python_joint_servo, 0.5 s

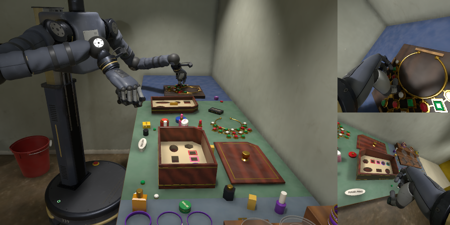R joints 33 77 -29 128 49 -79 59, 478 -364 983, 5 -2 -100, 96 -26 5, 16, tips 17 25 106, 17 68 108, 6 44 74, -10 40 66, -21 39 60. L joints 10 44 -8 104 5 -105 86, 460 491 823, 1 5 -100, -17 -98 -5, 17, tips 17 -24 107, 17 -69 108, 6 -43 74, -10 -40 66, -21 -39 60. Torso joints 682. Base. Camera 807 -1054 1290, -25 89 -39, 96 28 2
right.servo_j([0.569, 1.347, -0.510, 2.229, 0.864, -1.375, 1.037])
right.gripper.move(0.016)
right.move_thumb(0.017, 0.025, 0.106)
right.move_index(0.017, 0.068, 0.108)
right.move_middle(0.006, 0.044, 0.074)
right.move_ring(-0.010, 0.040, 0.066)
right.move_little(-0.021, 0.039, 0.060)
left.servo_j([0.176, 0.769, -0.148, 1.821, 0.088, -1.838, 1.496])
left.gripper.move(0.017)
left.move_thumb(0.017, -0.024, 0.107)
left.move_index(0.017, -0.069, 0.108)
left.move_middle(0.006, -0.043, 0.074)
left.move_ring(-0.010, -0.040, 0.066)
left.move_little(-0.021, -0.039, 0.060)
torso.move(0.682)
base.move(0.000, 0.000, 0.000)

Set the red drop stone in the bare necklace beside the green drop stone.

right.move_index(0.017, 0.068, 0.107)
right.move_middle(0.006, 0.043, 0.074)
right.move_little(-0.021, 0.039, 0.059)
left.servo_j([0.486, 0.645, -0.351, 1.581, 0.059, -1.685, 1.278])
left.gripper.move(0.016)
left.move_thumb(0.017, -0.025, 0.107)
left.move_index(0.017, -0.068, 0.108)
